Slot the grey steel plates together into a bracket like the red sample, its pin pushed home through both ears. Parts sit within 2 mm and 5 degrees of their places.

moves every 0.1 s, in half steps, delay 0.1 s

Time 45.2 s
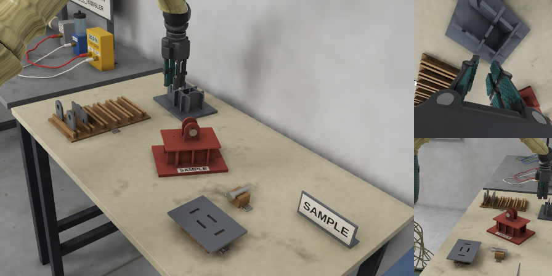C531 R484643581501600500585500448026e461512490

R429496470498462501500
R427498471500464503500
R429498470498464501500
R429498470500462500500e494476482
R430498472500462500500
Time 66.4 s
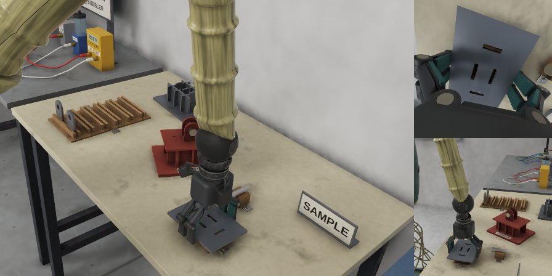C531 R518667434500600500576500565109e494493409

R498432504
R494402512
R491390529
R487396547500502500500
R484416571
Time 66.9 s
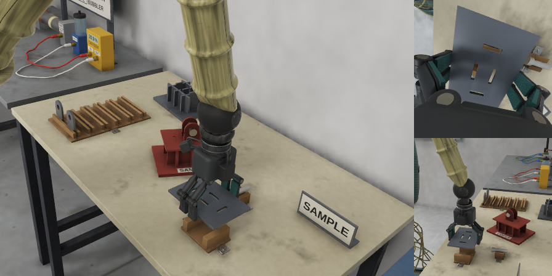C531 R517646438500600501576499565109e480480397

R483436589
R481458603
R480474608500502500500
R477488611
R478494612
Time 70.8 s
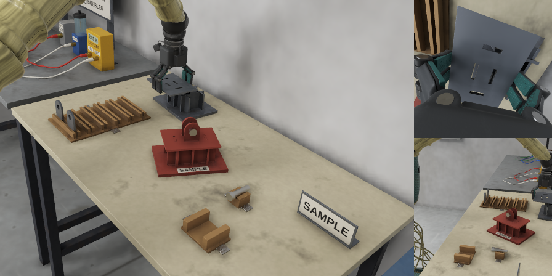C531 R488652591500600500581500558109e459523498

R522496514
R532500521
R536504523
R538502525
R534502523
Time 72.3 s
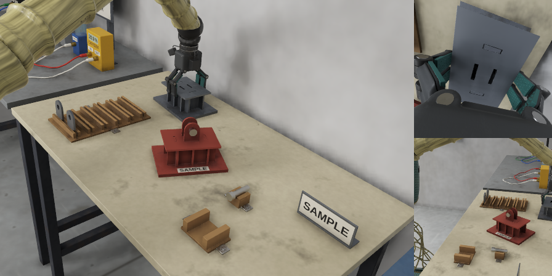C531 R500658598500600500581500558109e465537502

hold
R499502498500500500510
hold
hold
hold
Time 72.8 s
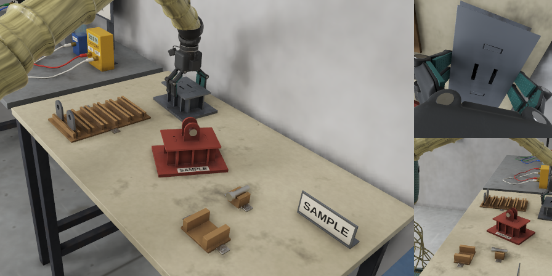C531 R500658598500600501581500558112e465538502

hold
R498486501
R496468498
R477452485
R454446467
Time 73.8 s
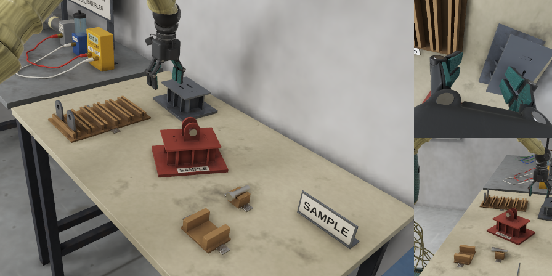C531 R477645582501600501580499560068e454511492

R408488438498496501460
R408490438498498501470
R408492438498498501500
R410490437
R410490437498498501500e444452477
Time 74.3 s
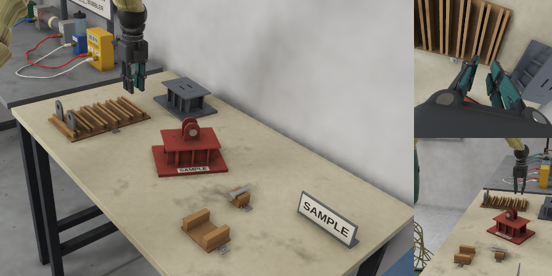C531 R453642566501600501579499561026e441496486

R410490437498496501500
R408490438
R408490438498498501500
R411492439498498501500
R414496443
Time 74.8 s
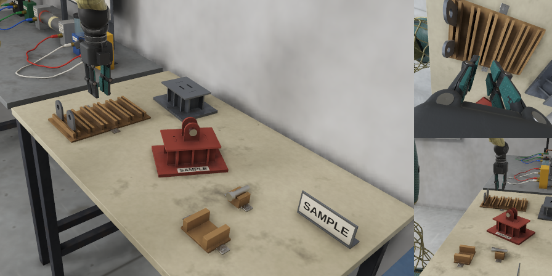C531 R426640547501600500577499563026e425485479

R424502449498498501500
R438508459
R455512468
R471514481500498503500
R486514491
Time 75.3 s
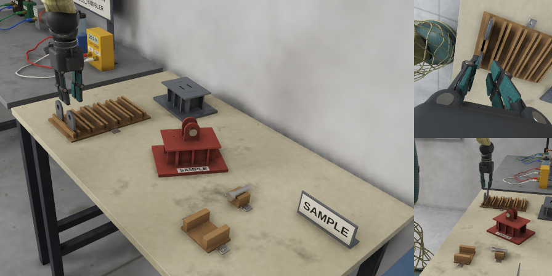C531 R413643539500600500576500565026e415481477

hold
R500502500500500500500
hold
hold
R498510501
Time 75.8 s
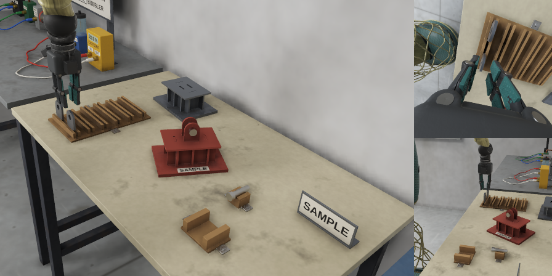C531 R413643538500600500576500565026e415482478

R498520501
R498534501
R500544500
R500544500
R500536500
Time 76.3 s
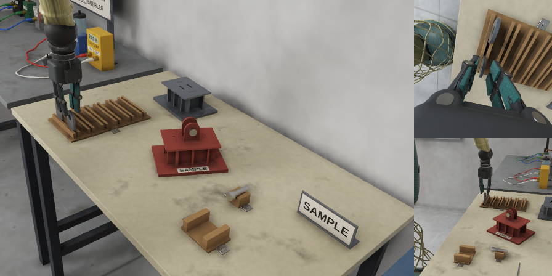C531 R413653539500600500576500565026e415488485

R500524500
R500514500
R500506500
hold
hold
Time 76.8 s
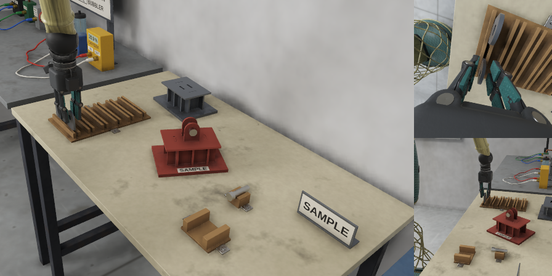C531 R413656539500600500576500565026e415490487

R499500498500500500474
hold
R500500500
hold
hold
hold
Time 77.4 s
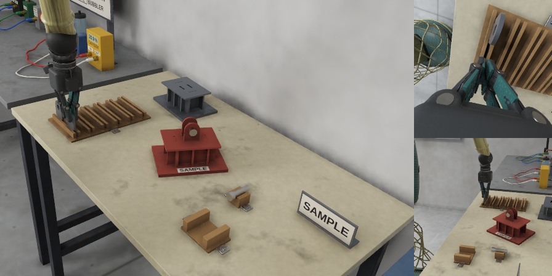C531 R413656539500600500576500565006e415490487

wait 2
R500484500
R500464500
R500434500
R505416504
R532422524500502500500
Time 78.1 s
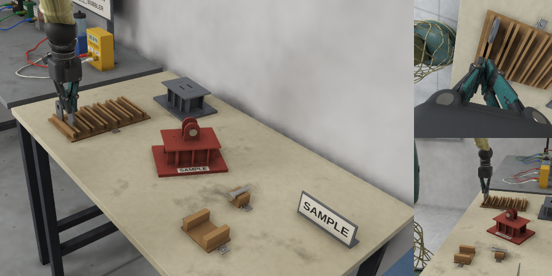C531 R413644539500600500576500565006e416482479

R563442546e535488477
R585466562e549508499
R590480566500502500500e554520510
R589488564e555526517
R589490564500504497500e551530520
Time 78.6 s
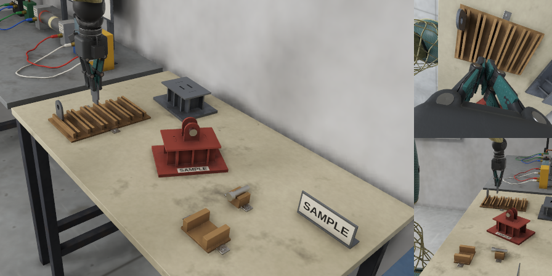C531 R437634556499600500577501563006e429484477

R589492564e548534522
R590492566502502499500e548536522
R590492566502502499500
R589492564
R589492564502502499500
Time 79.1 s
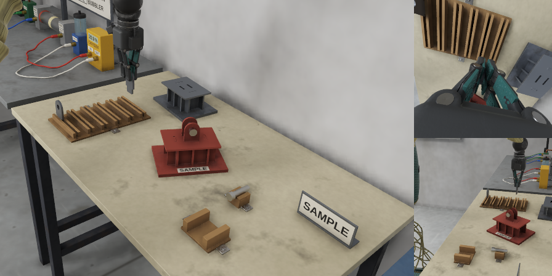C531 R459632571500600500579500562006e443495483

R589492564
R589492564502504499500
R589492564
R588492567
R587494565500502500500
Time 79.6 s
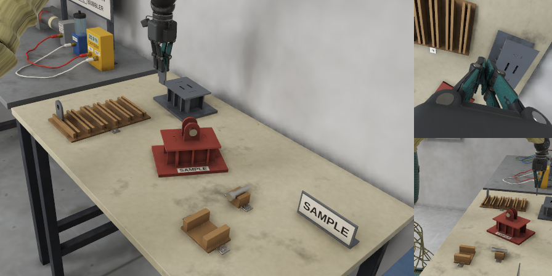C531 R486630591500600500580501560006e455510491

R582500562
R574506555502502499500
R558514542
R538522529
R518522514
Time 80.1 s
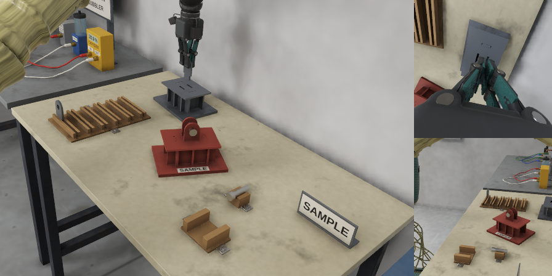C531 R502634602499600500581501559006e463528498

R504518505502502499500
hold
R497502500
hold
hold
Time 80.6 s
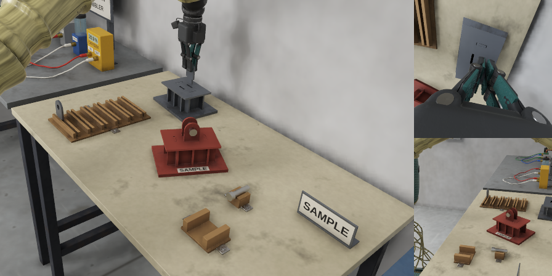C531 R502636602500600500582500558006e463530499

hold
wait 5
R498508501
R500516503
R501518502
R500512500
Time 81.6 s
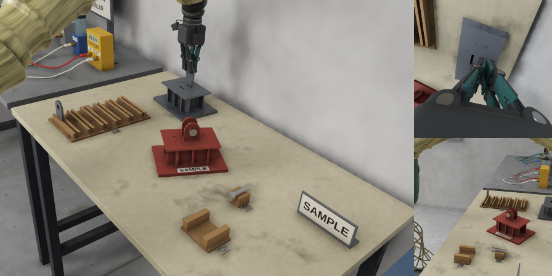C531 R502639603500600500582500558006e463532500

R499508498
R499506498
R500506500
R500502500
hold
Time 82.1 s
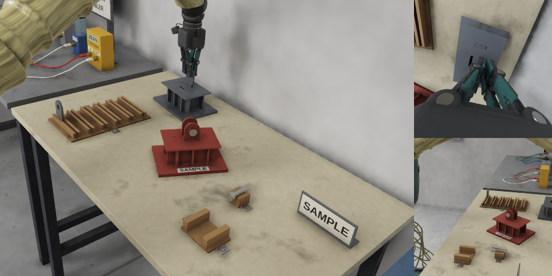C531 R502640603500600500582500558006e464533500

hold
R498506501
R498516501
R500520500
R500514500
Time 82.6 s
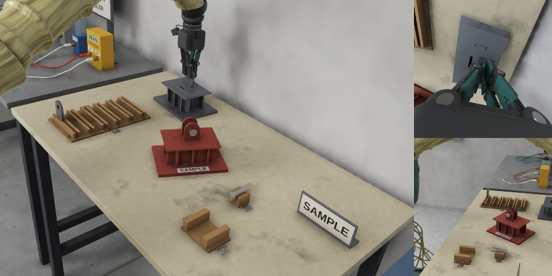C531 R502643603500600500582500558006e464534501

R499506498
hold
hold
R500504500500500500510
hold
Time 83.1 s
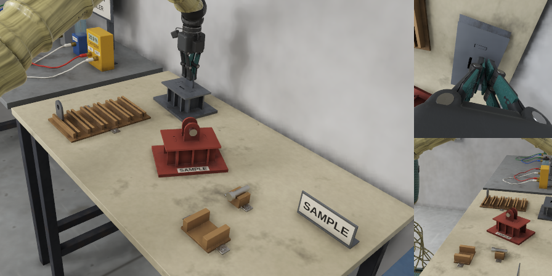C531 R502644603500600500582500558006e464534501

hold
hold
hold
hold
hold
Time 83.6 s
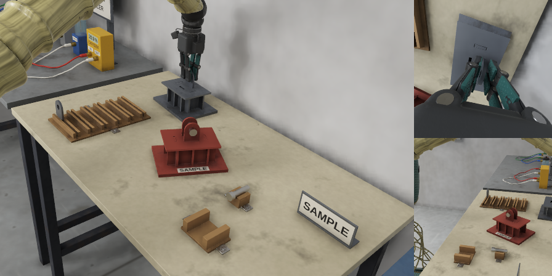C531 R502644603500600500582500558016e464534501

hold
R498486501
R497466500
R489440495
R475428486500498500500
R446444473
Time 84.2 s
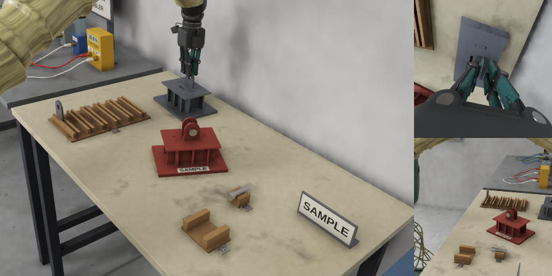C531 R501636602500600501581500558016e462526498

R416472459498498501510
R402492453
R400500451500498500500
R400506451
R400508451498498501500
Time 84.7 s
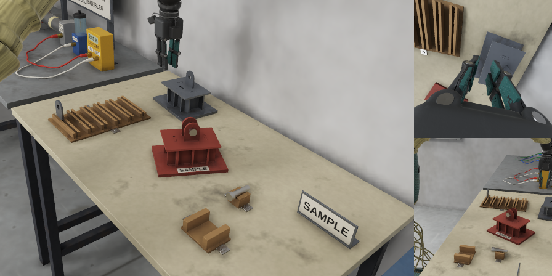C531 R475631590500600501580499560026e451507491

R400508454498496501500
R400508454
R400508451498498501500
R400510451498498501500
R402510453498498501500
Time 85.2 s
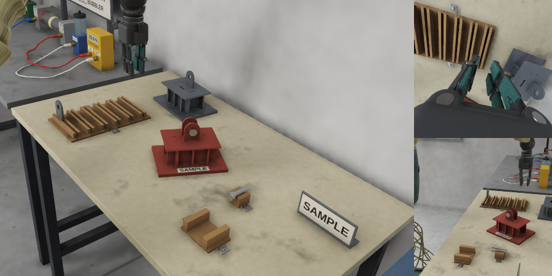C531 R448633577500600501579499562026e437496487

R403510452498498501500
R400508451498496501500
R402508453
R402510453
R404512453500498500500
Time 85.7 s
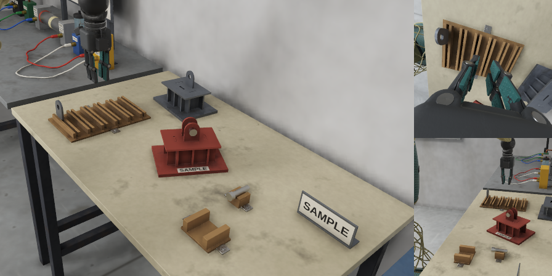C531 R422636564500600500578499563026e421488485

R409514457
R419516460498498501500
R435518468e456496500
R451522476
R471520487
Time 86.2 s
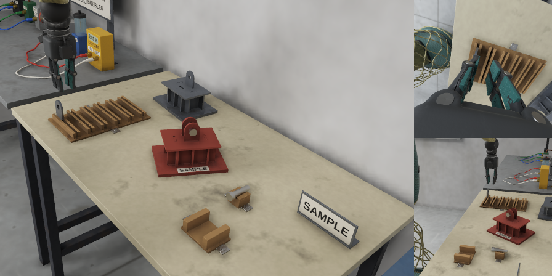C531 R402641554501600500577499564026e406486484

R488516494
R496508498
R499504498500498500500
hold
hold
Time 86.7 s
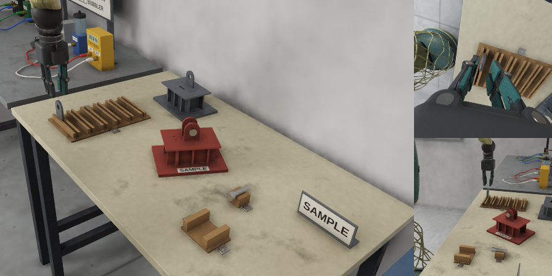C531 R400643553500600500576500565026e406487485

R500508500
R502520499
R500534500e515522521
R500544500e524528527
R501544502
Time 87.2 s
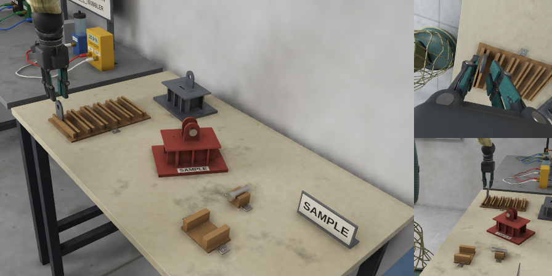C531 R400649553501600500576500565026e408491489

R500536500
R499524498
R499514498
R500506500
hold
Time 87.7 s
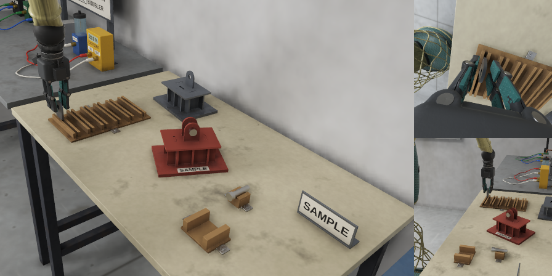C531 R400656553500600500576500565026e408495493

R500500500500500500474
hold
hold
hold
hold
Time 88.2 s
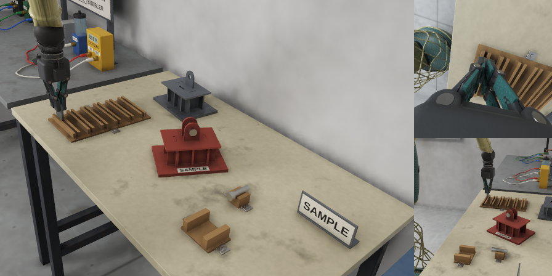C531 R400656553500600500576500565006e409495493

hold
R500486500
R500468500
R500438500
R504416502
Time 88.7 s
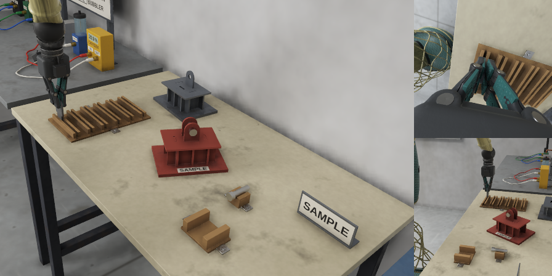C531 R401647554501600500576499565006e409491489

R529418513500502500500
R560434528
R584456541498502501500
R593470543498502501500
R596478544500502500500
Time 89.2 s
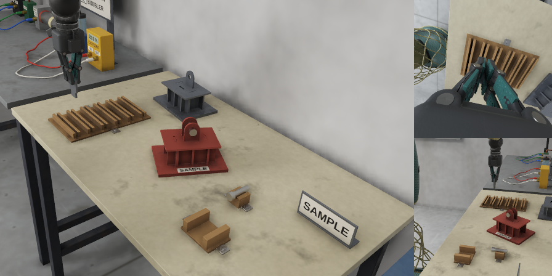C531 R417634561500600499577501564006e422486482

R594478545502502499500
R594482545502502499500
R594482545502504499500
R594482545
R594482545
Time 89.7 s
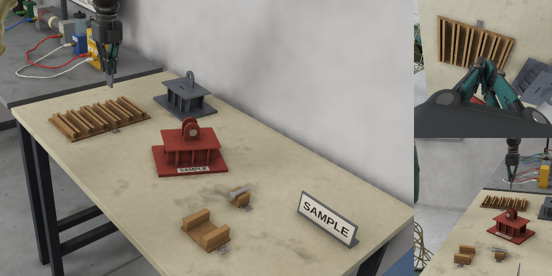C531 R443629573500600500579500562006e438492483

R594482545499502498500
R594484545
R594484545502504499500
R596482544
R594482545502502499500
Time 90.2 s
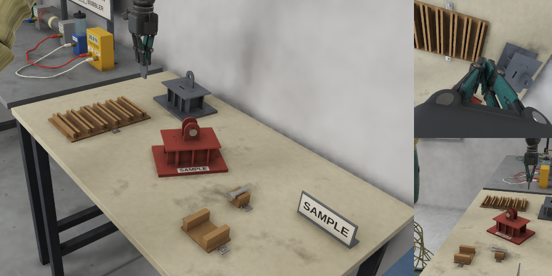C531 R471623586500600500580500560006e451501486

R594486545
R594490545500502500500
R591498543500504500500
R572522534
R545546522
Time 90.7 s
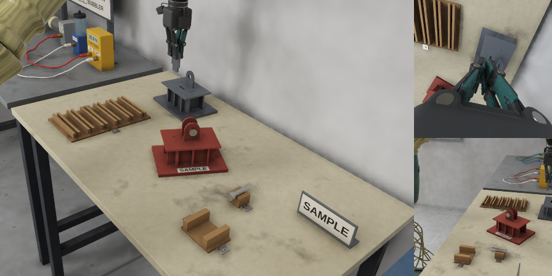C531 R494625597499600499581501558006e462517492

R520554510
R502550503
R497536500
R497522500
R498508501502500499500
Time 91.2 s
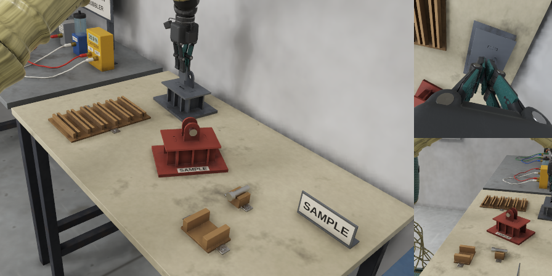C531 R496636598500600500581500558006e464524496

hold
hold
hold
R499498498
hold
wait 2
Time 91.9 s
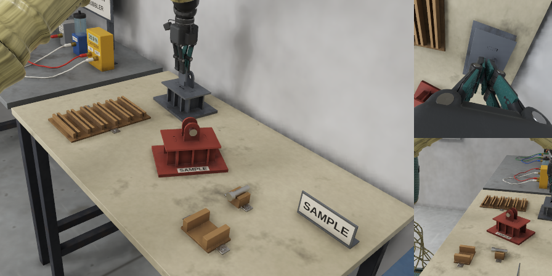C531 R496636598500600500581500558006e463524495

R499506498
R499514496
R500516497
R500512500
R500510500
R499508498
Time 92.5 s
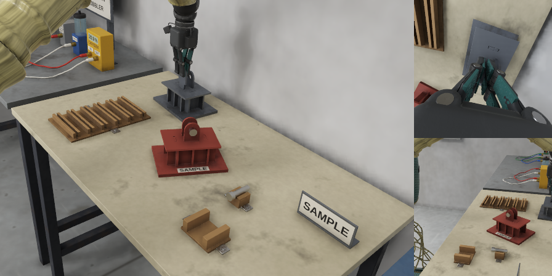C531 R496639598500600500581500558006e464525496

R499504498
hold
hold
R499508498
R499516498
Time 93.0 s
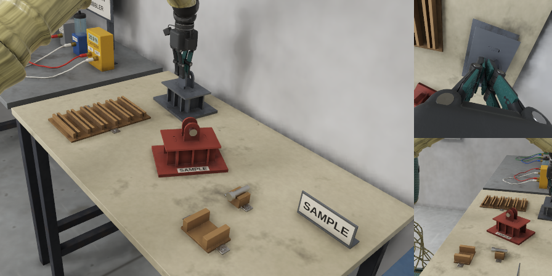C531 R496641597500600501581500558006e464526496

R500520500
R500514500
R499506498
R499504498
hold
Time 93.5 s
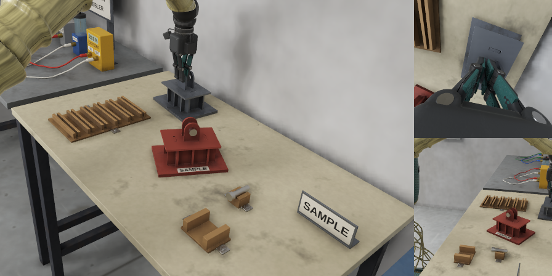C531 R496643597500600501581499558006e464527497

hold
R499504498498500501510
hold
R499504498500500500500
hold
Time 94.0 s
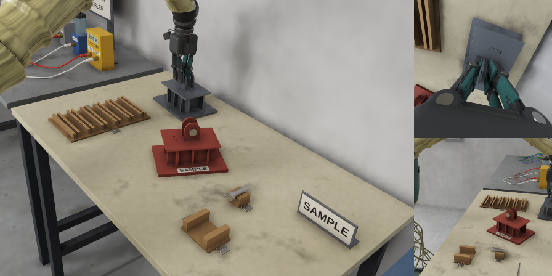C531 R496644597500600500581500558016e464528497

hold
hold
hold
hold
R500484500
R499466498
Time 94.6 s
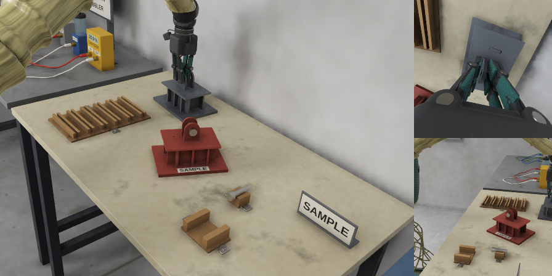C531 R496642597500600500581500558016e464527497

R501440492500504500500
R507428475500508500500
R518440443500518500500
R527466411500528500540
R531486396500532500540
